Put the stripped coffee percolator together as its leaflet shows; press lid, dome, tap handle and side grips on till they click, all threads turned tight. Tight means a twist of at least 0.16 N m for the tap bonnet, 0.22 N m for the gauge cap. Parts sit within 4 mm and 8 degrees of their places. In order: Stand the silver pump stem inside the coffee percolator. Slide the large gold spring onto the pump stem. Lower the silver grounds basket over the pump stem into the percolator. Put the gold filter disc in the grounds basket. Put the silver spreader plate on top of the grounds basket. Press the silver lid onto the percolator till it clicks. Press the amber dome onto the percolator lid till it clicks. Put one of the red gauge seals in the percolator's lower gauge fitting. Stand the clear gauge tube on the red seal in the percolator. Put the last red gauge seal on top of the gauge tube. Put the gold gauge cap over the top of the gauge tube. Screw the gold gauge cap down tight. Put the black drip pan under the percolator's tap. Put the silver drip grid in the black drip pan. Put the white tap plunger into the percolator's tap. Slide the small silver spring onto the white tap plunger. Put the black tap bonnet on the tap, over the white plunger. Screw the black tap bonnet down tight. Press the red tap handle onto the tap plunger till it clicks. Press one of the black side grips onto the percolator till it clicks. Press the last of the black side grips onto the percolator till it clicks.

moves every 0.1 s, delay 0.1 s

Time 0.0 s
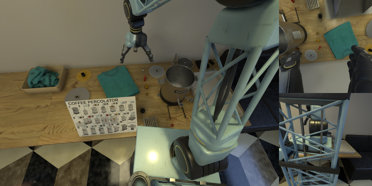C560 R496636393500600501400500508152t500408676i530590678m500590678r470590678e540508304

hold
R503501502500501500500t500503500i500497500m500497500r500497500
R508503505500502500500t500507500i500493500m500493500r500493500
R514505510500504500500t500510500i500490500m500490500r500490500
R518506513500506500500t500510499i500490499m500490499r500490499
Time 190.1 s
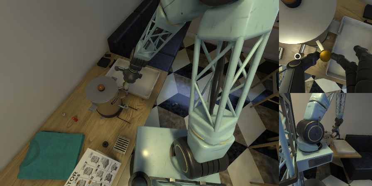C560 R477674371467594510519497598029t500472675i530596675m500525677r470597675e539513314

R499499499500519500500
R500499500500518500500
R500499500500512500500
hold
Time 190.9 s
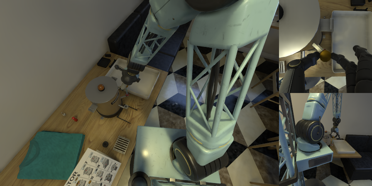C560 R477674371471594519546496589029t500472675i530595676m500525677r470595676e532511308

Rt500507498m500489497
Rt500499500m500500501
Rm500501500
R500500500
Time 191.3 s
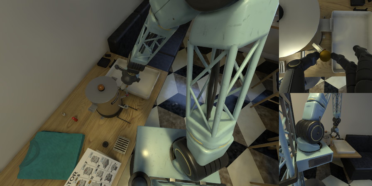C560 R477674371471594519546496589033t500470676i530595676m500526678r470595676e532511308

Rt500500499m500501499
Rt500498499m500502499
Rt500496500i500510495m500506500r500510495
Rt500495500i500519490r500519489
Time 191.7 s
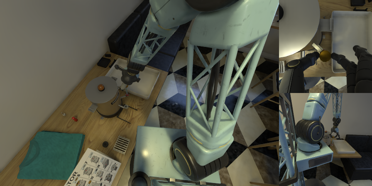C560 R477674371471594519546496589036t500468675i530595676m500528678r470595676e532511308

Rt500497500i500523486r500520488
R500500500500499500500t500499500m500501500r500519487
R500500500500492500500i500510491r500513491
R500500501500485500500i500508493r500509493
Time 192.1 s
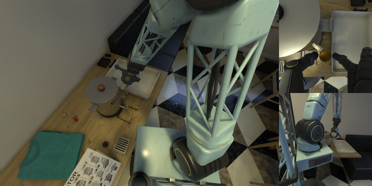C560 R477674371471594518544496590044t500465675i530617664m500532678r470618662e532511308

R501500502500481500500i500508493
R501499501500480500500i500508493
R501499501500480501500i500504496
R501500501500481501500
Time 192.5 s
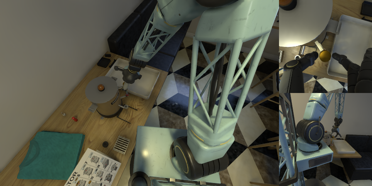C560 R477674371468594510519496598044t500465675i530624657m500532678r470624657e537512312

R501500502499481500500
R500500501499480500500
R500500501500480500500
R500500501500481501500
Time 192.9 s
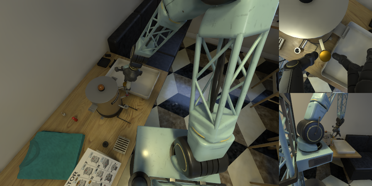C560 R477674371466594500491496600044t500465675i530625657m500532678r470624657e541514318

R500500501500481500500e502506510
R501499502500482500500
R509500504500488500500
R516500508
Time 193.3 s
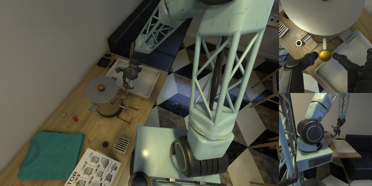C560 R477674372467594492466496594044t500465675i530625657m500532678r470624657e543516322

R513500516
R502499522
R492500511
R487500494
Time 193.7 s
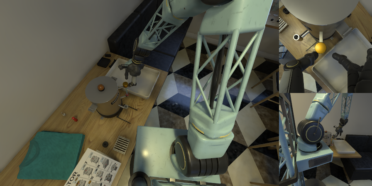C560 R481674378467594491464496593045t500464676i530625657m500532678r470624657e545518324

R481500485t500502500
R474500488t500504500
R472500496t500506500
R477500499t500509499
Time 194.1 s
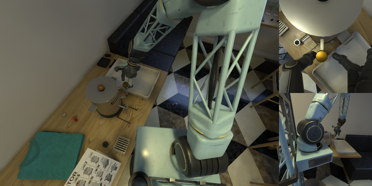C560 R473674373467594491464496593050t500459677i530625657m500532678r470624657e542518324

R495500484t500510499
R513500467
R519499475t500503499
R517499498t500499500
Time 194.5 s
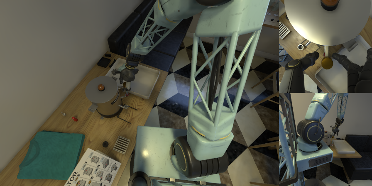C560 R473674366467594492464496593042t500468676i530625657m500533678r470624657e540516321

R517501513t500497500
R522500511m500494499
R524499503m500492498
R520500499m500491498
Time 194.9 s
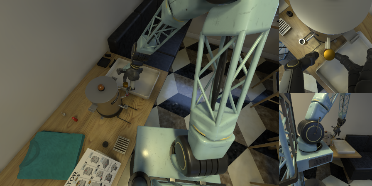C560 R479674368467594492464496593049t500466676i530625657m500539679r470624657e544516321

R507500506m500490498
R492500514m500491498
R481500511m500494499
R480501500499498500500m500501501
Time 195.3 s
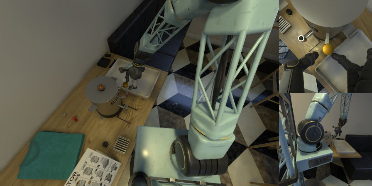C560 R481674372467594491464496593040t500466676i530625657m500529677r470624657e546516322

R487499495500492500500m500504501
R496499499500487500500
R500500502500489500500
hold
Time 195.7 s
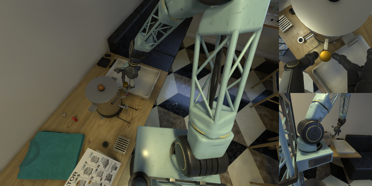C560 R477674371468594487453496588043t500466676i530625657m500531678r470624657e543518324

hold
hold
R500500500t500501500m500499500
Rt500504500m500496500
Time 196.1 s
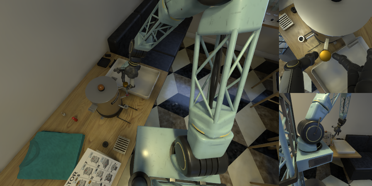C560 R477674371469594486452497587043t500466676i530625657m500532678r470624657e544518325

hold
Rt500504500m500496500
Rt500504500m500496500
Rt500504500m500496500
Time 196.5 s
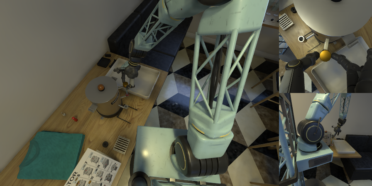C560 R477674371469594486452497588036t500469676i530625657m500528678r470624657e544518325

Rt500501500m500499500
Rt500509497i500496503m500485495r500497503
Rt500519493i500493506m500471488r500493506
Rt500526490i500493506m500462482r500493506
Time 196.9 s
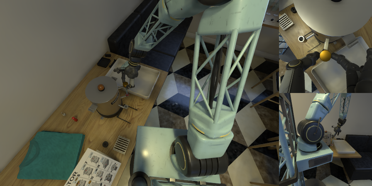C560 R477674371469594486452497588032t500471675i530623658m500526677r470623658e544518325

R500499500500501500500i500492506r500492506
R501499500500508500500t500526490i500492506m500463483r500492506
R501499499500515500500i500492506r500492506
R501499499501519500500i500492505r500492505
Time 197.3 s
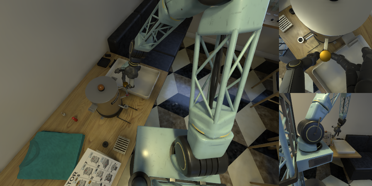C560 R477674371468594488458497591030t500472675i530613666m500525677r470613666e543518324

R500499499501520500500i500492505r500492505
R500499499500520500500i500492505r500493504
R500499499500520500500i500492505r500493504
R500499499500520500500i500492504r500494503
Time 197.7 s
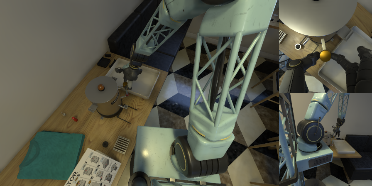C560 R477674371466594498484496599030t500472675i530604672m500525677r470604672e542515320

R500499499500520500500
R500499499500521500500i500495502m500462482r500496502
R500499499500521500500i500497501r500496502
R499499499500521500500
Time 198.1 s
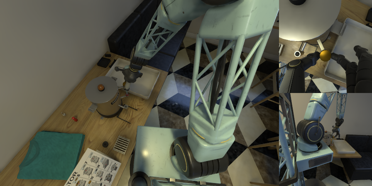C560 R477674371466594507511496599030t500472675i530597675m500525677r470599675e540513316

R499499500500521500500
R498499499500521499500
R499499500500520499500
R499499501500514500500
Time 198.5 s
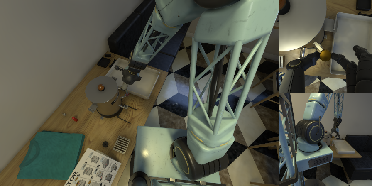C560 R477674370470594516537496593030t500472675i530595676m500526677r470596676e535511311

hold
R497499502
R497499502
Rt500519493m500470488r500499500
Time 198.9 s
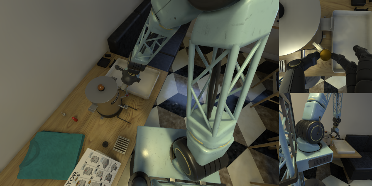C560 R477674370471594518545497589030t500472675i530595676m500525677r470596676e533511308

Rt500507498m500489497
Rt500499500m500499500r500501500
Rm500501500r500501500
hold
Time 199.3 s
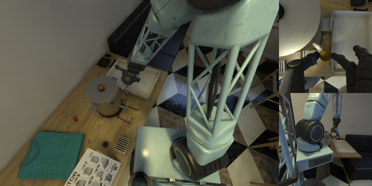C560 R477674370471594519545496589033t500470675i530595676m500527678r470596676e532511308

Rt500500499
R501500500t500498500m500502500
Rt500496500m500504500
hold
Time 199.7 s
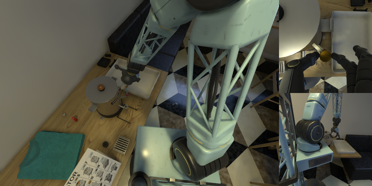C560 R477674371471594519546496589037t500468675i530595676m500528678r470597676e532511308

Rm500502500
R500498500i500512494m500501500r500511494
R503486498t500496500i500517491m500505500r500517490
R505474500t500492501i500517490m500508500r500516490
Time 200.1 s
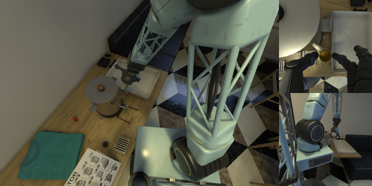C560 R477673370471594518545497589042t500466675i530601673m500531678r470602673e532511308

R502473516t500489501i500516489m500511500r500515490
R495481536501499501500t500488500i500513490m500512500r500513490
R487492553501499502500t500487500i500510493m500512500r500510492
R484497558501499503500t500487500i500506495m500512500e489516532
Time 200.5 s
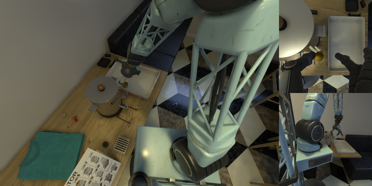C560 R477664377470594519545496589062t500456676i530618662m500542678r470619662e533508303

R482499559501498503500t500487500m500512500e488519535
R480499560502498503500t500487500m500512500e490520536
R480500560502499503500t500487500i500501499m500512500r500501499
R480502558503499504500t500488500m500512500
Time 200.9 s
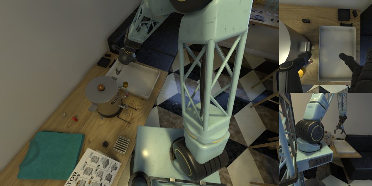C560 R470663401467592519543497590091t500442676i530624658m500556678r470624658e529516316

R478507556503498504500t500488500m500512500
R475512555503498505500
R472519552503499505500
R470525548503499505500
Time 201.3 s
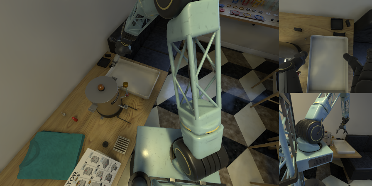C560 R459667426461590520540497591119t500428676i530624657m500571679r470625657e525527332

R467531542503498505500
R466535538502498505500
R465538535502499504500
R464538534503499504500
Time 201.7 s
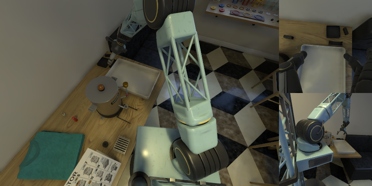C560 R448677442456587521538497592121t500427676i530624657m500571679r470625657e520543349

R464539534503499504500
R465539534502499505500
R465539534502499504500
R465539534502499504500
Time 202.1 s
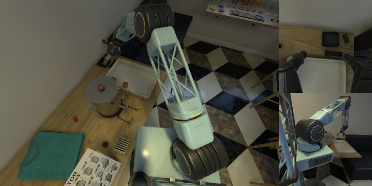C560 R433693456452585521536497593121t500427676i530624657m500571679r470625657e513565361

R466537532
R469536530502500503500
R476531522
R487527513502500502500
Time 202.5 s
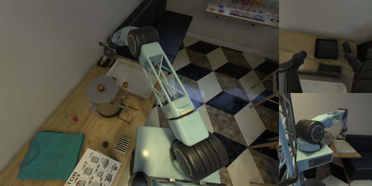C560 R419710470449583522535497594121t500427676i530624657m500571679r470625657e505590369

R495516505
R499507501
hold
R499500499
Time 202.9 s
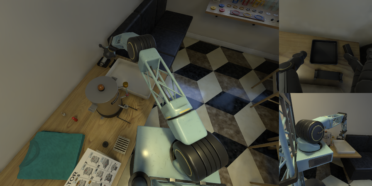C560 R416716473448582522535497594121t500427676i530624657m500571679r470625657e502600370

R500501500
R500509500
R499519500t500502500
R499525500t500504500m500497500
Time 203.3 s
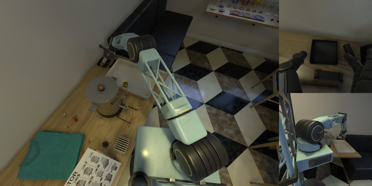C560 R416717473447582523535496594121t500427676i530624657m500571679r470625657e502601371

R499522500
R501512500m500496500
R500504500t500501500r500499500
Rt500506501i500496504m500491501r500495504
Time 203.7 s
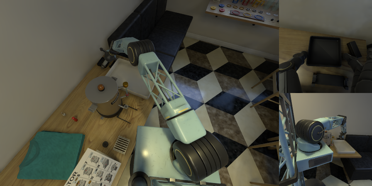C560 R416725473447582522535497594115t500430676i530624657m500568678r470624657e502608372

Rt500508501i500493506m500489501r500493506
Rt500512501i500493506m500484501r500492506
Rt500513500i500492506m500484500r500492506
Ri500492506r500492506
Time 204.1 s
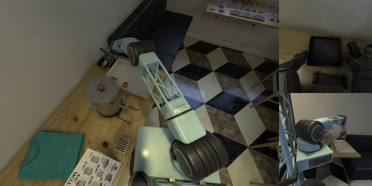C560 R416725473447582522535497594105t500433677i530618663m500561679r470616663e502608372

Rt500514500i500492506m500484499r500492505
Ri500492505m500483499r500492505
Ri500492505r500492505
Ri500492505r500492505
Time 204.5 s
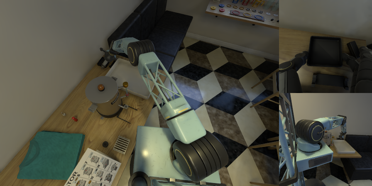C560 R416725473447582523535497594104t500434676i530610669m500562679r470609668e502608372

Ri500492505r500492505
R500500499r500492505
R500487499i500497501r500492505
R500471498
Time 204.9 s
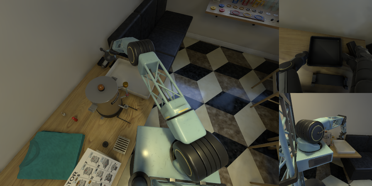C560 R416725473448582523535496594104t500434676i530600674m500562679r470606671e502608372

R503450493500498501500i500499500r500494503
R508439486500496500500i500497501
R512432483499495500500e513438487
R513431481499494500500i500496502m500481500r500498501
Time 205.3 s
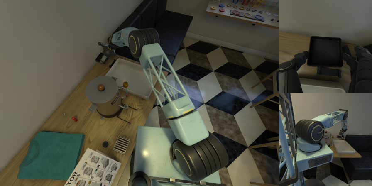C560 R417705469447582522532495595104t500435676i530597675m500563679r470597676e505592369

R513430481499493500500
R513429481499493500500
R512430481499493500500
R512432481499494500500
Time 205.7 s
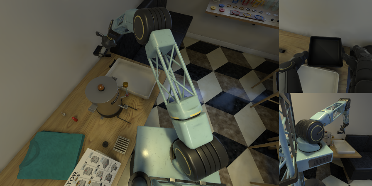C560 R422677461445582517524496597104t500435676i530595677m500562679r470596676e512568363

R510442483499495499500
R508454487
R504474492499498500500
R502489497
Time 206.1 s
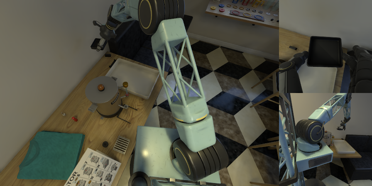C560 R426655455444582514519496598104t500435676i530594677m500562679r470596676e517552354

hold
hold
hold
R500500500 B497500498
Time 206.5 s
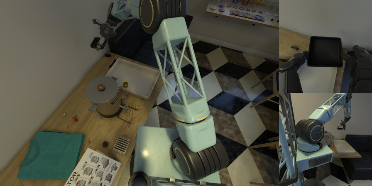C560 R426654454444582513518497598104t500435676i530594677m500562679r470596676e518551354

B491500495
B483500490
B475500486
B467501482
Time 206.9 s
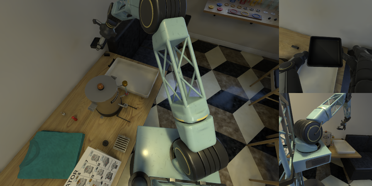C560 R426654454444582513518497598104t500435676i530594677m500562679r470596676e517551355

B459501478
R502499500 B452501475
B446501473
B440502469
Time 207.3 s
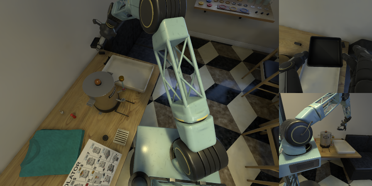C560 R426654455444582513518497598104t500435676i530594677m500562679r470596676e517551356

B435502466
B431502465
R500499499 B428502464
B426503461
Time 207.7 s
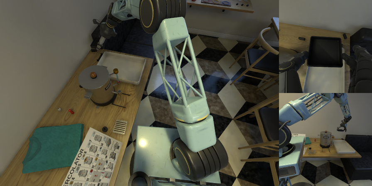C560 R426654455444582513518497598104t500435676i530594677m500562679r470596676e517551354

B424503459
B424503460
B424503462
B425503462
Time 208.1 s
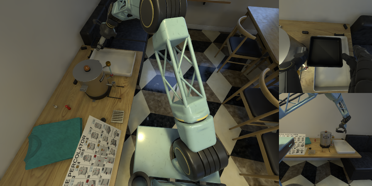C560 R426654455444582513518497598104t500435676i530594677m500562679r470596676e516551357

B426503462
B429503464
B433502466
B438502469
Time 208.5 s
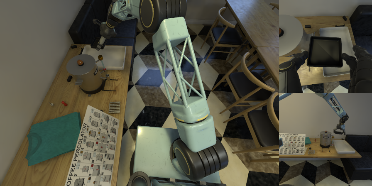C560 R426654455444582513518497598104t500435676i530594677m500562679r470596676e517551357

B444502471
B450502473
R500500500 B456501478
B463501482
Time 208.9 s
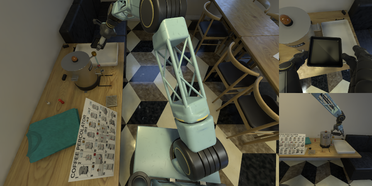C560 R426654455444582513518497598104t500435676i530594677m500562679r470596676e517551356

R498500499 B471501486
R500500501 B479501489
B487500494
hold
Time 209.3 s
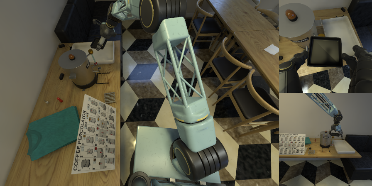C560 R426654454444582513518497598104t500435676i530594677m500562679r470596676e517551354

hold
hold
hold
hold
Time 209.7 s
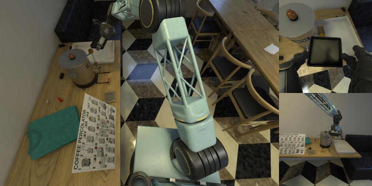C560 R426654454444582513518497598104t500435676i530594677m500562679r470596676e517551354

hold
hold
hold
hold
